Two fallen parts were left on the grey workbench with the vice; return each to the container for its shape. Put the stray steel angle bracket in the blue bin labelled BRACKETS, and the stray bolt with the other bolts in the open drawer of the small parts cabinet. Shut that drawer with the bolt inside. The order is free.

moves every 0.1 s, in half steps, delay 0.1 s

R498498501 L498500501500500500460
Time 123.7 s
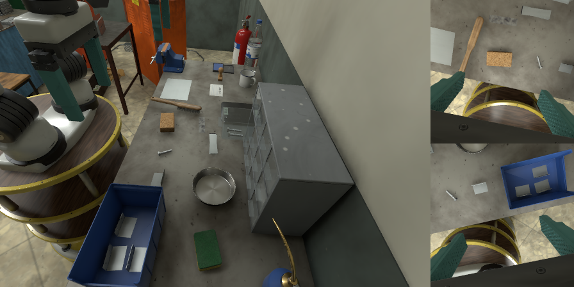C545 R448561337500600500497500400110e362504351 L466559433500600500497500400110e381505455

L496506497499498498460
L495516491501496497460
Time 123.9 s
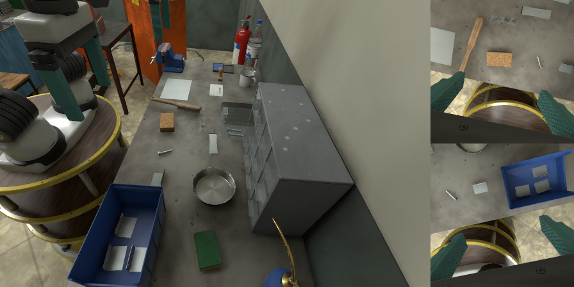C545 R449561337500600500497500400110e362504351 L466560433500600500497500400110e381505455

L494536479502494495500
L492558466502490490500
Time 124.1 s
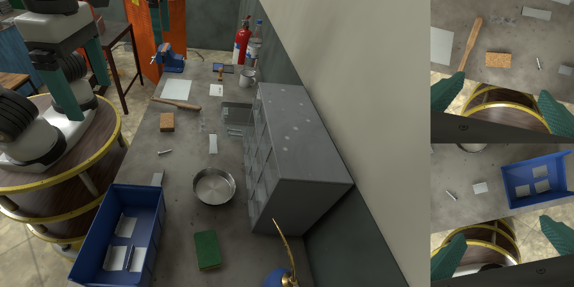C545 R448561338500600500497500400110e362504351 L466562432501600501499501400110e381505455

L492574457503486487500
L492584453504484485500
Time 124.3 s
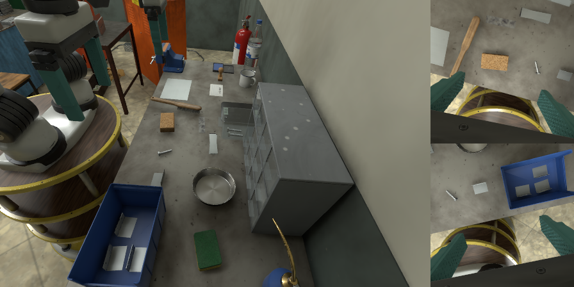C545 R448561338500600500497500400110e362504351 L465570427505600502504501400110e378504455

L491588451504484485460
L488588450504484485463
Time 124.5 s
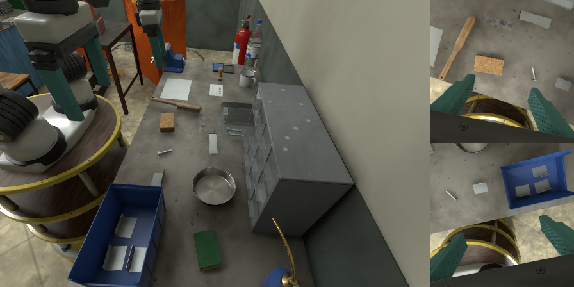C545 R448561337500600500497500400110e362504351 L465578423509600503509503400081e377504455

L490588449504484485500
L491588451503484483500
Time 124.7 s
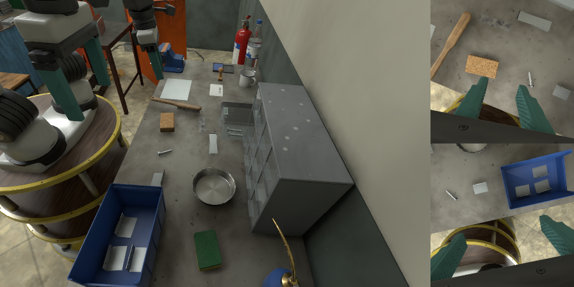C545 R448561337500600500497500400110e362504351 L464588418514599506515504401044e377504454

L489588452501484484500
L488588450502484486500
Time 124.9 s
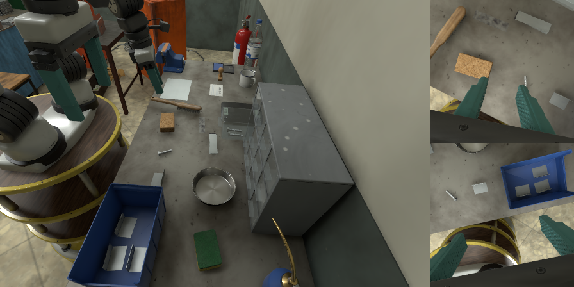C545 R449561337500600500497500400110e362504351 L463600411521597509523504403044e378504452

L491588451504484485500
L491588451504484485500
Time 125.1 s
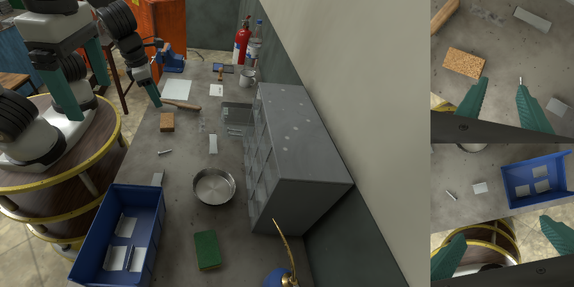C545 R448561337500600500497500400110e362504351 L462610405526596512529504405044e382505448

L489586452502484486500
L489586452501484484500
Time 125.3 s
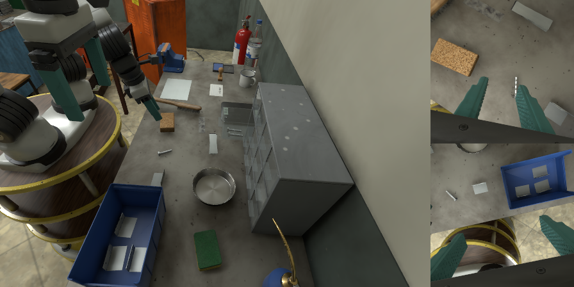C545 R449561337500600500497500400110e362504351 L461618401529595514534504406044e387506442

L490582454502484486500
L492576457503484487500
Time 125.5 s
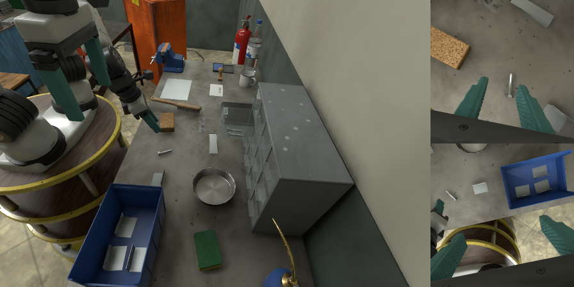C545 R449561337500600500497500400110e362504351 L460630394535592518541502409044e392508435

R496500502 L493558468501488488500
L494538479500492491500
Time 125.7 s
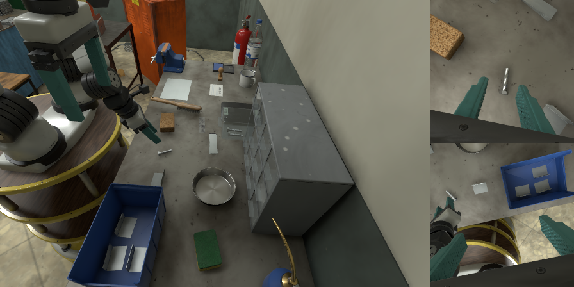C545 R449561337500600500497500400110e362504351 L459637390537591520545502411044e397511425

L495518491500496496500
L499506498
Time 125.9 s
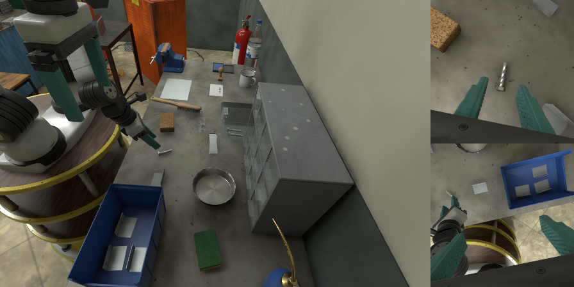C545 R448561337500600500497500400110e362504351 L458642387540589522548500412044e398513419

L498500501
hold
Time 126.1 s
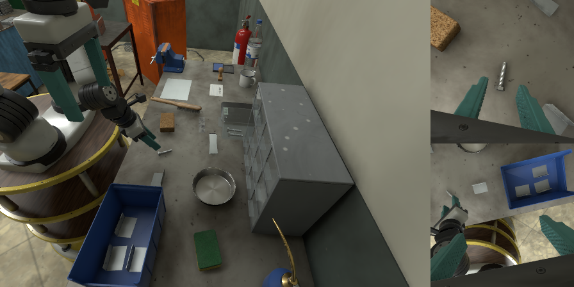C545 R448561337500600500497500400110e362504351 L459642387540589522548500413044e399514418

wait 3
L497496504
hold
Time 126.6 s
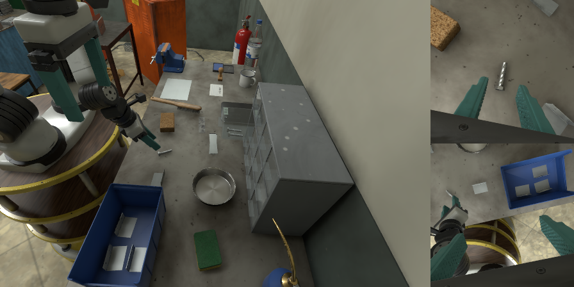C545 R448561337500600500497500400110e362504351 L459642387540589522548500413044e399514418

hold
L499502503
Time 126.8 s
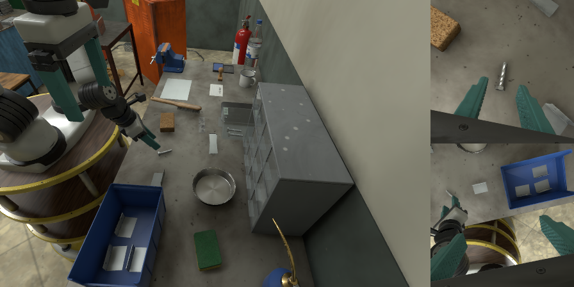C545 R448561337500600500497500400110e362504351 L458642387540589522548500413044e399514418

L502510504
L505520506
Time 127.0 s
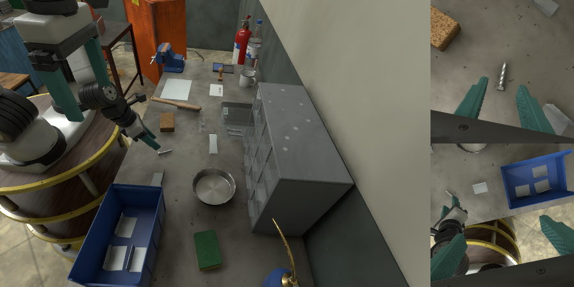C545 R448561337500600500497500400110e362504351 L459643387540589522548500413044e399514418

L514538511
L521550514
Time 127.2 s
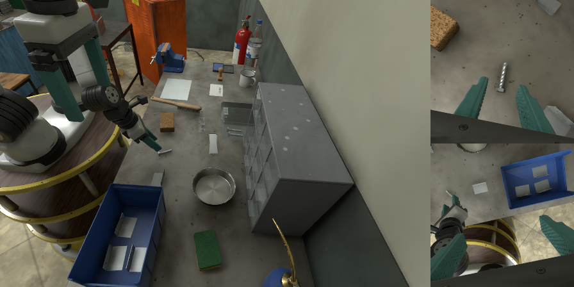C545 R448561337500600500497500400110e362504351 L459645388540589522549500413044e400515417

L520550512
L516540510500500500460
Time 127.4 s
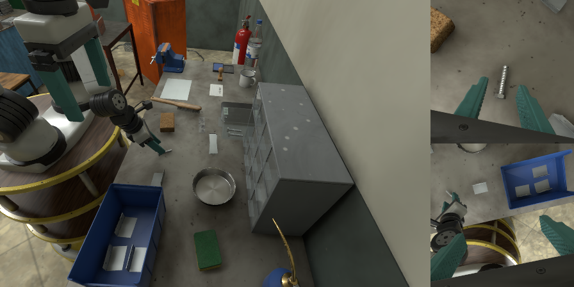C545 R448561337500600500497500400110e362504351 L462652389539589522549500413044e403517413

L511528508500500500460
L506518508499500498460
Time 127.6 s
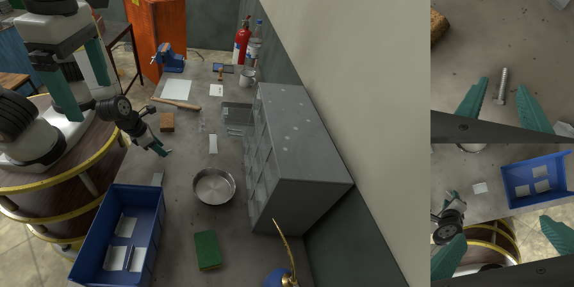C545 R448561337500600500497500400110e362504351 L464656390539589523549501413044e406520410

L503510505
L499502503500502500466
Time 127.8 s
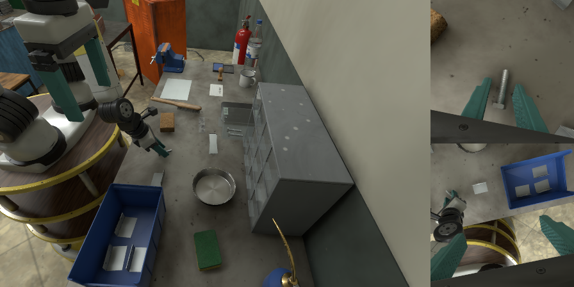C545 R448561337500600500497500400110e362504351 L465658391540589522549500413023e407521409

hold
L498498501
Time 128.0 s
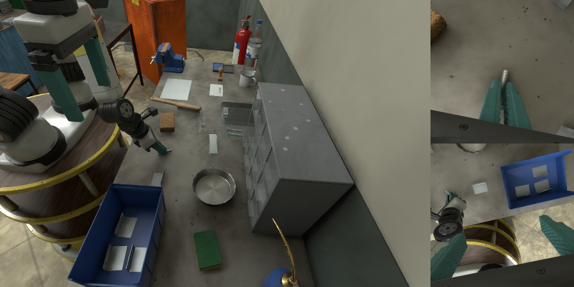C545 R448561337500600500497500400110e362504351 L465658391540589522548500412008e407522409

hold
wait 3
L498486501
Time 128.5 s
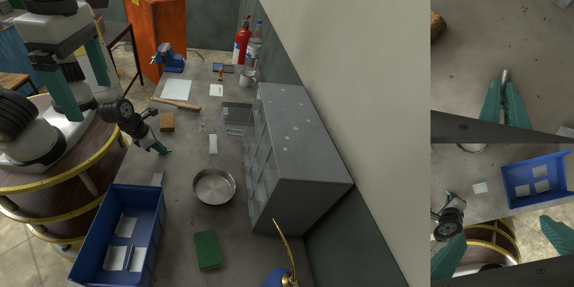C545 R448561337500600500497500400110e362504351 L465658391540589522548500412008e407521409

L499468503
L503444505
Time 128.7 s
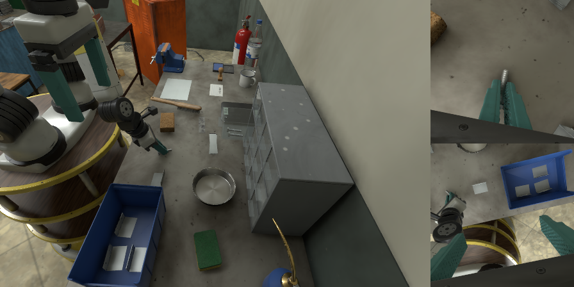C545 R448561337500600500497500400110e362504351 L465656390540589522548500412008e407521410

R497500504500500500480 L511424508500504500500
R501510506499500498500 L528412511500510500500
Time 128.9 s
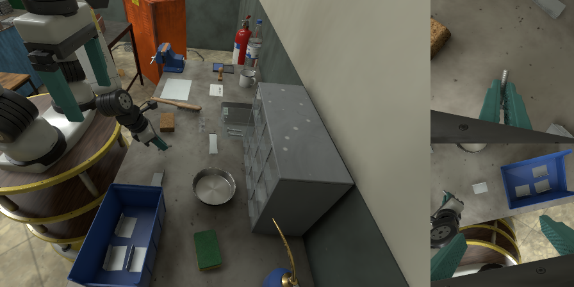C545 R448561337500600500497500400110e362504351 L466649391540589522547500412008e405518414

R506524512500500496500 L544410516500514500500
R514546522500500491500 L559416519500520500500
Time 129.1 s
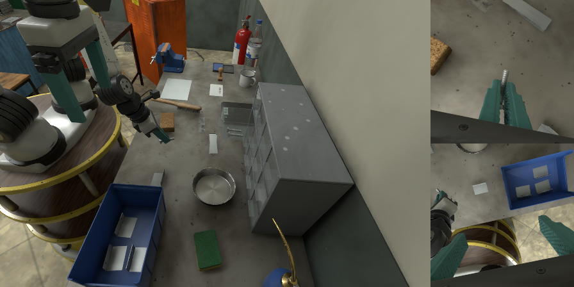C545 R449563338501600500497500400096e362504351 L470639392541589520543500410008e402514421

R520568530499500489500 L570424523500524500500
R524584535498500487500 L573430526500526500500
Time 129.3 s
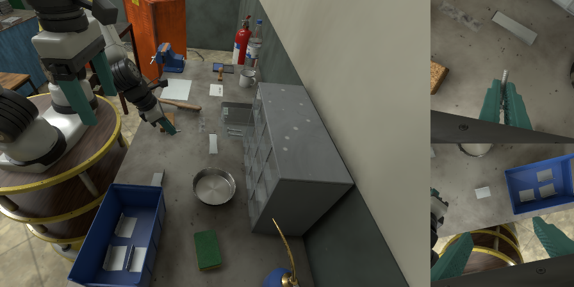C545 R450567340503600500497500400090e361504351 L475632394542589517538500407008e400512428

R528592537500500487500 L576432526499526498500
R527594540500500487500 L577432524499526498500
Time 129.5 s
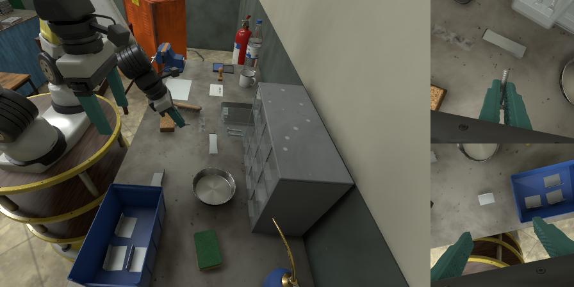C545 R454579344509600499497500400090e360504352 L486623397543589512526500403008e400511434

R526594538499500485500 L577430524500526500500
R525594537499500485500 L580436525502526499500
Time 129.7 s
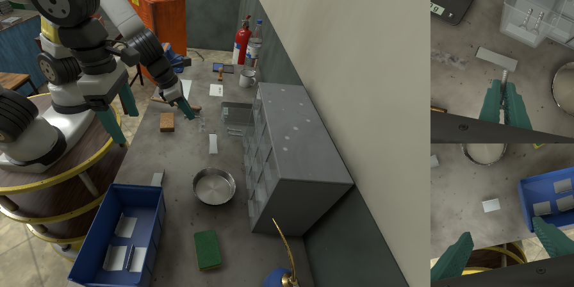C545 R458590349513599499497500400090e362504352 L495615399544589507517500401008e401511438

R524594535500500487500 L584444520501524497500
R522598529501500488500 L590458515499520498500
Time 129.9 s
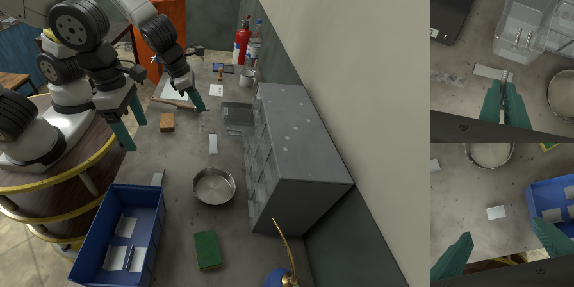C545 R460598352517598499497500400090e364504352 L501610401545589504509500400008e403512442

R516600523499500489500 L596470512500514500500
R512600519500500491500 L593486507500508500500
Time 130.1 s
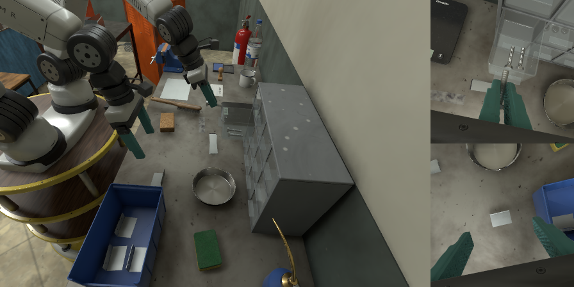C545 R463612356522597499496500400090e369504351 L515604403545589500500500400008e408514444

R509600513 L584496502499504498500
R504594507501500497500 L559502501501502497500
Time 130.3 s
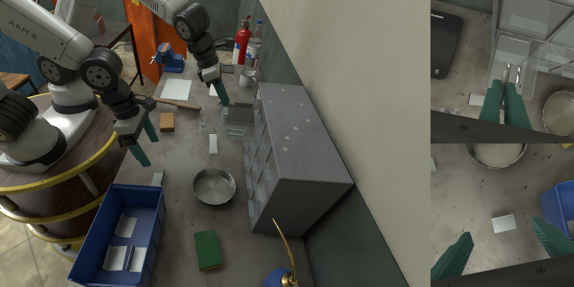C545 R464621357524597499497500400090e375505351 L523603404544590499498500400008e416519443

R500584504 L534502501
R497560504 L513498500
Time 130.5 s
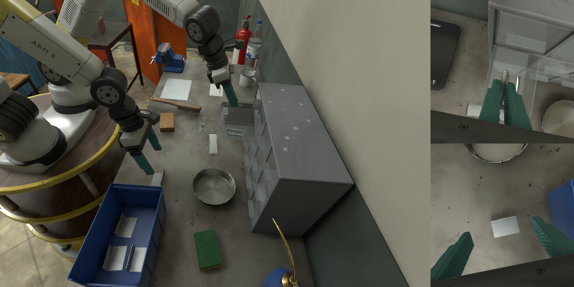C545 R465632358525597499496500400090e383507351 L530604404544590499497500400008e422523442

R498536501499500498500
R497514499
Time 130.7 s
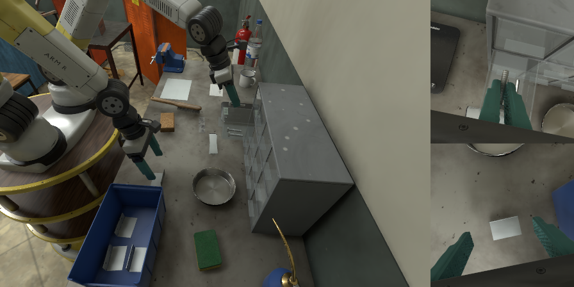C545 R465640358525597499497500400090e388508351 L532604404545589499497500400008e423524442

R497502499
hold
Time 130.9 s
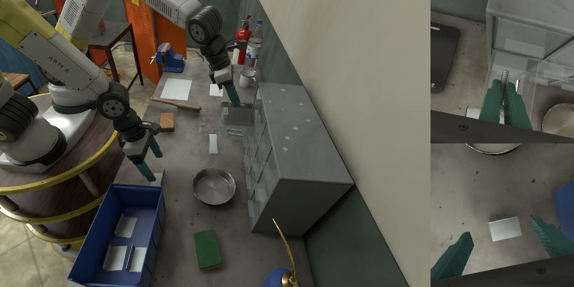C545 R465642358526597499496500400090e390509351 L532604404545589499497500400008e423524441

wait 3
R496498502
hold
L498498501
hold
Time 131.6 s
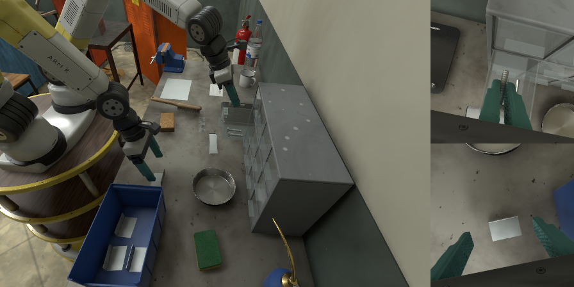C545 R465641358526597499496500400090e390509351 L532604404545589499497500400008e423524441

R498498501
R498500501 L498500501
R500508500 L503510501
R503520501 L511524499
